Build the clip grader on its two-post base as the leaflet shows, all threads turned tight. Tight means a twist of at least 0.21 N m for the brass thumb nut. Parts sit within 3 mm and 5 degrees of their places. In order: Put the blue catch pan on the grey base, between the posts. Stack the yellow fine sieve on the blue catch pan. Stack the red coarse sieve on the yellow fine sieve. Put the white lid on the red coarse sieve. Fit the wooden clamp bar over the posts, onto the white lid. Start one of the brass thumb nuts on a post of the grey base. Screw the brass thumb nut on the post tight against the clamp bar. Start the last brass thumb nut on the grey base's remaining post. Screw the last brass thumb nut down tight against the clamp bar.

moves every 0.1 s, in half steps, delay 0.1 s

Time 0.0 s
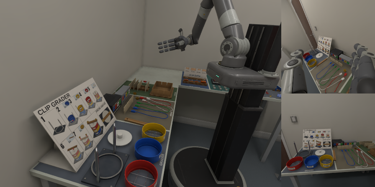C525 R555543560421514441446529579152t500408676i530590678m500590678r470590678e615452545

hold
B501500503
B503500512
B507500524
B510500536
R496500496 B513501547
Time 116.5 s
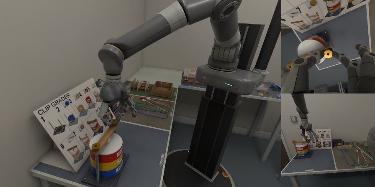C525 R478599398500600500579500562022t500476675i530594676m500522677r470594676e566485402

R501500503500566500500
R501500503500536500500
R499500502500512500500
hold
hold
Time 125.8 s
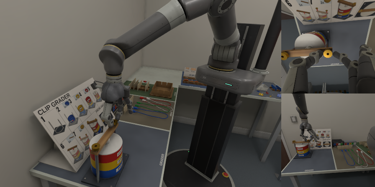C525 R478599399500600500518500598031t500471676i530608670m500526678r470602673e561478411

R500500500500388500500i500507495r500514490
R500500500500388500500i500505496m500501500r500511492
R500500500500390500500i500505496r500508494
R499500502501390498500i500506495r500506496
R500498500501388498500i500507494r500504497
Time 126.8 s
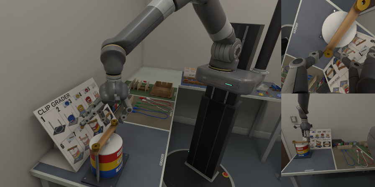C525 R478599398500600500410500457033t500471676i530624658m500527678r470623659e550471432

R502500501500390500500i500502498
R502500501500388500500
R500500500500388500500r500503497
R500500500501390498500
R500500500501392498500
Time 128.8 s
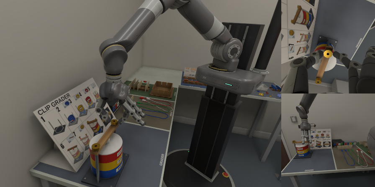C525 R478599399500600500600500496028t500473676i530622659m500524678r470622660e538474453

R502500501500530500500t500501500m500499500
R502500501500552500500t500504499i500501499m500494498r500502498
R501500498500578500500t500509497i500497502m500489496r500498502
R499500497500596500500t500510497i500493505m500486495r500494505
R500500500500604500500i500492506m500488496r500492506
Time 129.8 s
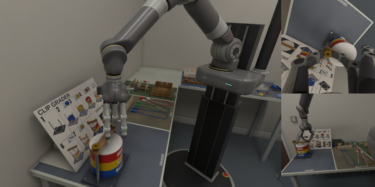C525 R478599398500600500500500400023t500476675i530608670m500522677r470608670e545471440

R499500502500606500500i500493504r500495503
R499500502500606500500i500493504r500496502
R502500501500606500500
R501500503500606500500i500496502r500497501
R501500503501606498500r500497501
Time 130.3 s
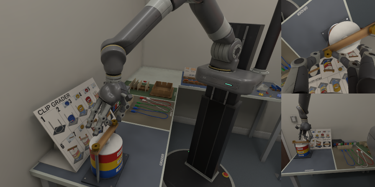C525 R478599398500600500413500450023t500476675i530601674m500522677r470600674e550471431

R502500501501606498500
R502500501500606500500i500497501r500496502
R502500501500606500500
R502500501500606500500
R502500501500606500500i500498501
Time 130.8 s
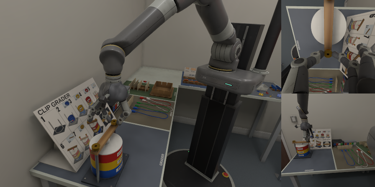C525 R478599398500600500413500549022t500476675i530597676m500522677r470595676e555473422

R502500501500606500500
R502500501500606500500
R502500501501606498500
R502500501501606498500
R502500501502606501500
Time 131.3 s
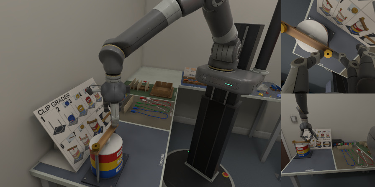C525 R478599399501600499498501600022t500476675i530595676m500521677r470595677e560478412

R503500499502606501500
R503500499500606500500
R502500501500604500500
R502500501500588500500
R501500498500566500500
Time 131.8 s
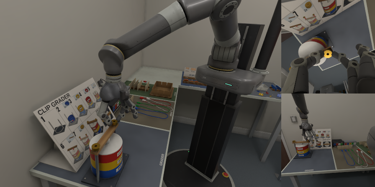C525 R478600399500600500584500555022t500475675i530595676m500521677r470595677e566485402

R501500498500536500500
hold
hold
Rt500507498m500491497
R500500500500496500500t500502499m500497499
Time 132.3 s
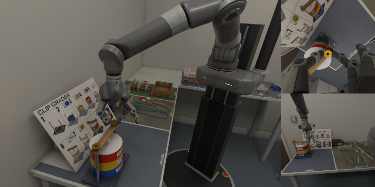C525 R478600399500600500594500534022t500475675i530595676m500521677r470595677e567486400

R500500500500488500500t500499500m500501500
R500500500500476500500t500498500m500502500
R500500500500452500500t500497500m500503500
R500500500500430500500m500502500
R502498501500410500500
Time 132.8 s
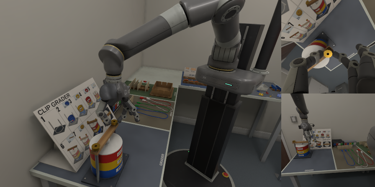C525 R478600398500600500575500566029t500472675i530595676m500525678r470595677e565483404

R501498503500394500500
R499498502500388500500i500511494m500501500r500511494
R498500499500388500500i500517491m500502500r500517491
R500500500500388500500t500499500i500521487r500517490
R500498500500388500500i500516489r500515489
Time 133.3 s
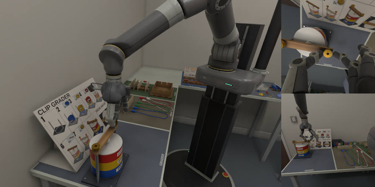C525 R478600399500600500489500599031t500472675i530607670m500526678r470607670e559476414

R500498500500388500500i500512491r500512491
R500500500498390499500i500508493r500511492
R500500500498390499500i500505496r500507494
R500498500500388500500i500502498r500503497
R502500501500388500500i500505496r500503498
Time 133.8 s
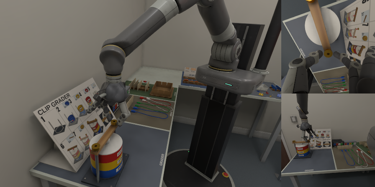C525 R478599399500600500403500526033t500471675i530622660m500527678r470621661e554472425

R500500500500388500500i500503497
R499498502500388500500r500504496
R500500500500390500500
R501500498500390500500
R500500500501388498500
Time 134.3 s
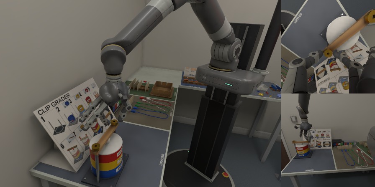C525 R478599399500600500425500434033t500471675i530625657m500527678r470625657e548471435

R500500500501388498500
R502500501500390500500
R502500501500392500500
R500500500500394500500
R500502500500394500500
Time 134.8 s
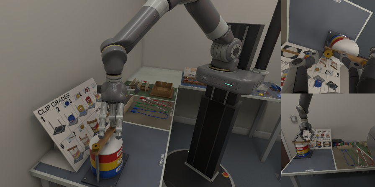C525 R478599399500600500523500403033t500471675i530625657m500527678r470625656e543471444

R500500500500394500500
R499498502500394500500
R499500502500394500500
R500500500500406500500
R500500500501424498500
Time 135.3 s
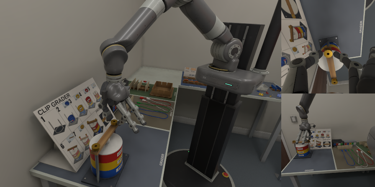C525 R478599399499600500595501469033t500471675i530625657m500527678r470625656e539473452

R500500500500452500500
R500500500500482500500
hold
hold
Rt500501500m500499500
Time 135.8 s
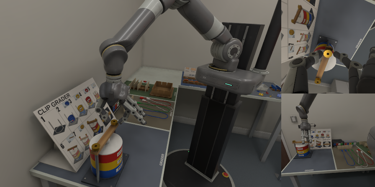C525 R478599399500600500600500498033t500471675i530625657m500527678r470625656e538474453

R500500500500504500500t500504500m500496500
R500500500500508500500
R500500500500512500500t500504500m500496500
R501500498500530500500t500499500m500500501
R501500498500552500500t500502499i500498501m500495498r500498502
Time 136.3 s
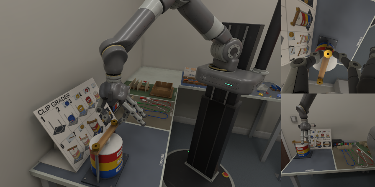C525 R478599399500600500599500485027t500473676i530625657m500524678r470625656e539474452

R500500500500576500500t500506498i500493506m500490496r500494505
R500500500500596500500t500509497i500493506m500486495r500493506
R500500500500604500500i500492506r500492506
R500500500500608500500t500508498i500492506r500492506
R499500502500608500500i500492506r500492506
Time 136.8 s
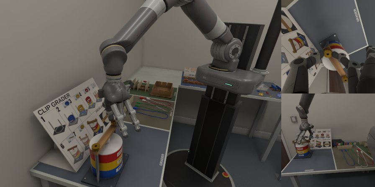C525 R478599398500600500549500413022t500475675i530615664m500521677r470616664e542472446

R499500502500606500500i500492505r500492505
R500500500500606500500i500492505m500488496r500492505
R500500500500606500500i500492505r500492505
R502500501500606500500i500492505r500492505
R501500503500606500500i500492504r500492505
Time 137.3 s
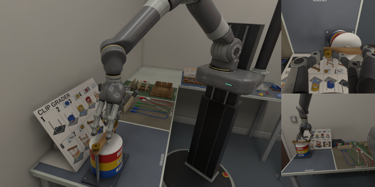C525 R478599398500600500450500414022t500476675i530603672m500521677r470604672e547471437

R501500503500606500500i500493504m500487496r500492504
R501500503500606500500
R502502501501606498500i500496502r500496502
R502502501501606498500
R502500501500606500500
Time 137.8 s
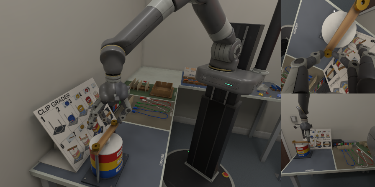C525 R478599398500600500400500510022t500476675i530595676m500522677r470596676e552472428

R502500501502606501500
R502502501500606500500
R502502501500606500500
R502500501500606500500
R502502501500606500500
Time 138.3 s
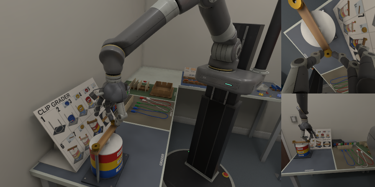C525 R478599399500600500449500586022t500476675i530595677m500521677r470595676e557474418

R502502501500606500500
R502502501501608498500
R503502499501606498500
R503502499502606501500
R502502501502606501500
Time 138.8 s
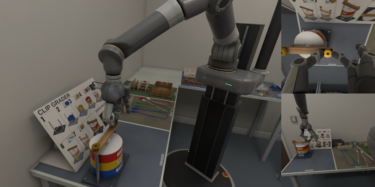C525 R478600399500600500548500588022t500475675i530595677m500521677r470595676e563480408

R501502498500602500500
R500502500500588500500
R500500500500568500500
R500500500500536500500
R500502500
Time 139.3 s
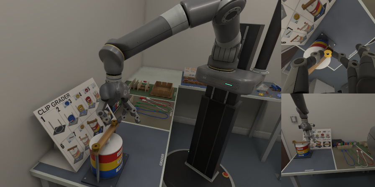C525 R478599399500600500594501534022t500475675i530595677m500521677r470595676e567486401

hold
hold
Rt500507498m500491497r500499500
R500500500501496498500t500502499m500497499r500499500
R500500500501488498500t500499500m500501500r500501500
R500502500500476500500t500498500m500502500r500501500
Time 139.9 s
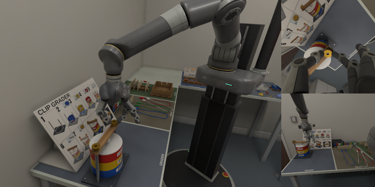C525 R478600399500600500592500538024t500475675i530595677m500522677r470595676e566486401

R500500500500452500500t500497500m500503500
R500500500500430500500
R500500500500410500500t500498500
R501500503500394500500t500499500
R500498500498388499500i500505497m500501500r500505497
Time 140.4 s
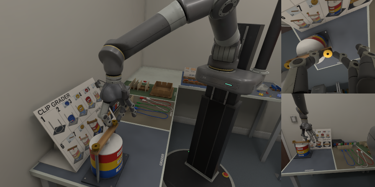C525 R478600399500600500543500590030t500471675i530595677m500525677r470596676e562480408

R500498500498388499500i500517491m500502500r500516491
R500498500500388500500i500520488r500521487
R500500500500388500500i500516490r500518489
R500500500500388500500i500514489r500514489
R499498502498388499500i500511492r500509493
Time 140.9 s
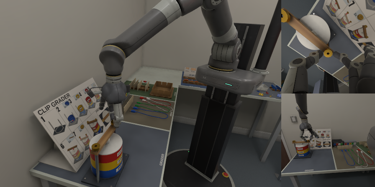C525 R478600399500600500439500579032t500471675i530616664m500527678r470618663e557474419

R500498500498390499500r500506495
R500500500500390500500t500499500i500504497r500503497
R500500500500388500500i500501499
R500500500500388500500r500501499
R500500500500390500500r500505496
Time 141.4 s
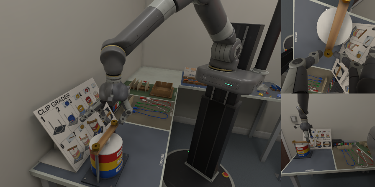C525 R478600399500600500402500482032t500471675i530624658m500527678r470621661e551471429

R502500501500390500500r500505496
R500500500498388499500r500502498
R500500500501388498500
R500500500500388500500
R501500498500390500500r500502498
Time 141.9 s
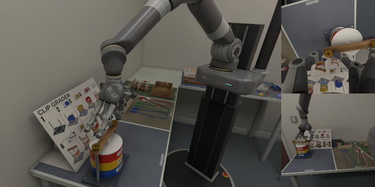C525 R478600398500600500481500402033t500470675i530624657m500527678r470622659e546471439

R501500503500392500500r500503497
R500500500500394500500
R500500500500394500500
R500500500500394500500r500504496
R500500500500394500500
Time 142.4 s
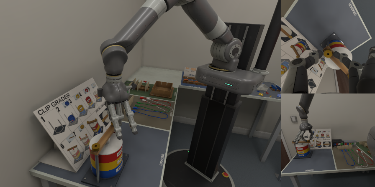C525 R478600399500600500568500427033t500470675i530624657m500527678r470622659e541472448

R500500500500394500500
R500500500500406500500
R500500500500424500500
R500500500500452500500
R500500500500482500500
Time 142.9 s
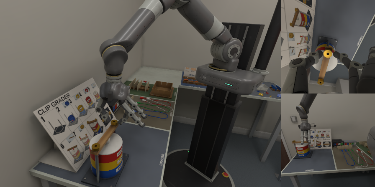C525 R478600399500600500600500497033t500470675i530624657m500527678r470622659e538474454

hold
hold
Rt500504500m500496500r500503497
R500500500500504500500
R500500500500506500500
R500498500500512500500t500499500m500496500r500503497
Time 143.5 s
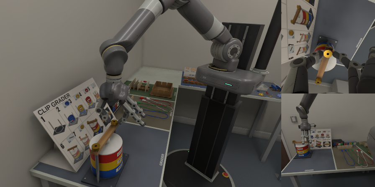C525 R478600399500600500600500496028t500473676i530624657m500524678r470621660e538474454

R500498500500530500500t500502499m500497499
R500500500500552500500t500505498i500495504m500492497r500500499
R501500498500576500500t500509497i500493506m500487495r500496503
R500500500500596500500i500492506m500487496r500493505
R500500500500602500500t500508498i500492506r500494505
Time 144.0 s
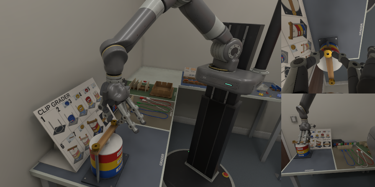C525 R478600399500600500580500441022t500475675i530618662m500521677r470613666e541473449

R500500500500604500500i500492506r500496502
R499500502500604500500i500492505m500488496r500499501
R499500502500604500500i500492505r500498501
R499500502501604498500i500492505r500494503
R499502502501602498500i500492505r500496502
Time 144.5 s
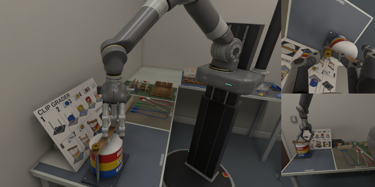C525 R478599398500600500492500400022t500476675i530606670m500521677r470607671e545471441

R501502503500602500500i500492505r500495503
R502500501500604500500i500492504r500494503
R501502503500604500500
R501502503500604500500
R502500501500604500500i500497501r500496501
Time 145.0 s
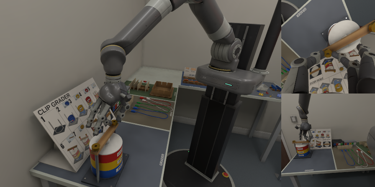C525 R478599398500600500411500453022t500476675i530596676m500521677r470599675e549471433

R502502501501600498500
R502502501501584498500r500497501
R502502501500564500500
R502500501500536500500
hold
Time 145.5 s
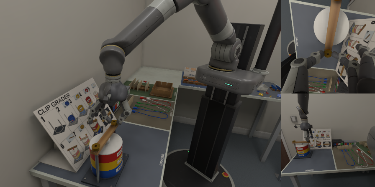C525 R478599399500600500402500522022t500476675i530594676m500521677r470595676e553472426

R502502501
hold
Rt500505499m500490497
Rt500502499m500497499
R502500501500494500500t500499500m500501500
R502502501500474500500t500498500m500502500
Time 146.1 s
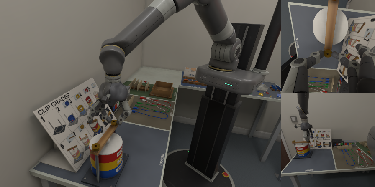C525 R478600398500600500402500521024t500475675i530594676m500522677r470595676e553472426

R502502501500454500500t500497500m500502500
R500504500500446500500
R500506500500448500500
R501504498500468500500
R500500500500490500500
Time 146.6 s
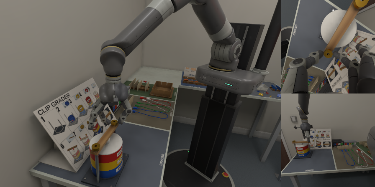C525 R478601399500600500402500479029t500473675i530594676m500525678r470595676e550472430

Rt500501500
Rm500499499
Rt500502501i500530481m500501500r500530481
Rt500503501
Rt500503501m500502501
Rt500507498i500506495m500488497r500505496
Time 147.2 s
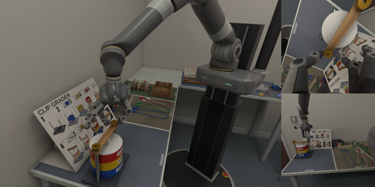C525 R478601399500600500402500478028t500474676i530620661m500526677r470621661e550472430

Rt500515494i500495504m500475491r500497503
Ri500492506m500475490r500491507
R500500500500504500500t500517493i500492506m500474490r500491507
R500500500500526500500i500492506r500492506
R500500500500552500500t500518493i500492505m500473489r500492505
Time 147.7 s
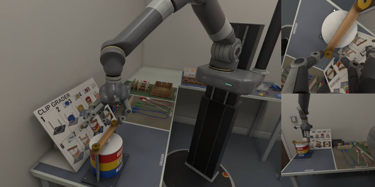C525 R478601399500600500402500482023t500476675i530615664m500523677r470615665e551472429

R500500500500568500500t500520493i500492505m500471488r500492505
R500500500500576500500t500522491i500492505m500468485r500492505
R500500500500568500500t500523490i500492505m500465484r500492505
R500500500500552500500i500492505r500492505
R500500500500528500500i500492504r500493503
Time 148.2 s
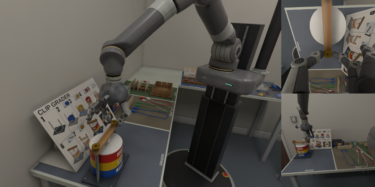C525 R478601399500600500410500544023t500476675i530603672m500522677r470603672e554473423

Ri500494503r500496502
hold
Ri500497501r500496501
Rt500518493m500473489r500497501
Rt500506498i500501500m500490497r500500499
R500500500500500500500t500499500i500502499m500501500r500503499
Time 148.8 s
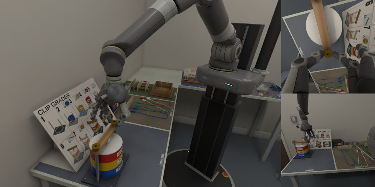C525 R478601399500600500413500550024t500476675i530595676m500523677r470595676e554473423

R500500500500494500500t500498500m500502500
R500500500500484500500t500498500m500502500
R498500499500468500500
R500500500500452500500
R500500500500438500500
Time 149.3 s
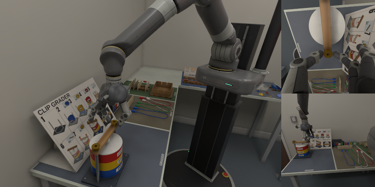C525 R478601399500600500402500521029t500473676i530597675m500525677r470598675e553473425

R500500500500432500500t500499500i500508496r500508496
R500500500500438500500t500498500i500518490m500501500r500516490
R500498500500452500500i500520488r500516490
R500498500500474500500i500517488r500516489
Ri500511491r500512491
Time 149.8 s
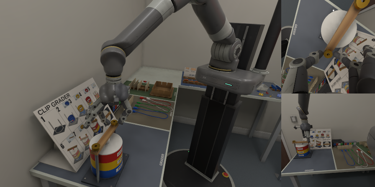C525 R478601399500600500402500478032t500471676i530616664m500526677r470615665e550472430

Ri500508494m500501500r500509493
Ri500505496
Rt500504500m500497500r500503497
Ri500501499m500491500r500501499
Rt500504500
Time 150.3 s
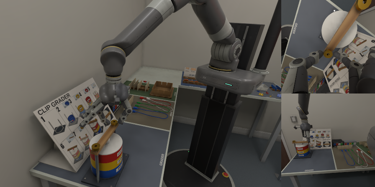C525 R478601399500600500402500478027t500473676i530624657m500524678r470623659e550472430

Rt500499500m500501500
Rt500509497i500497503m500488495r500500499
Rt500518494i500493506m500475489r500497503
R502500501500504500500t500524490m500465483r500493506
R502500501500524500500i500492506r500492506
R500500500500546500500t500523490i500492506m500464483r500492506
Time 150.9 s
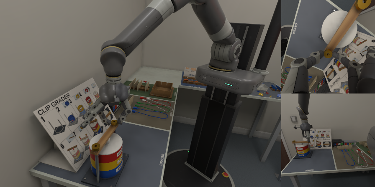C525 R478601399500600500402500482023t500476675i530618662m500522677r470618663e551472429

R500498500500560500500t500522491i500492506r500493505
R500498500500566500500i500492505r500493504
R500498500500560500500i500492505m500466484r500494504
R500498500500546500500i500492505r500495503
R502500501500526500500i500492505r500494503
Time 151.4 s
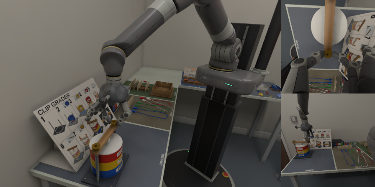C525 R478601399500600500407500536021t500477675i530607670m500521677r470607671e553473424

Rt500522491i500493504r500496502
Ri500496502r500496502
Ri500498501r500496502
R500498500501504498500i500498501r500496502
R500498500501518498500
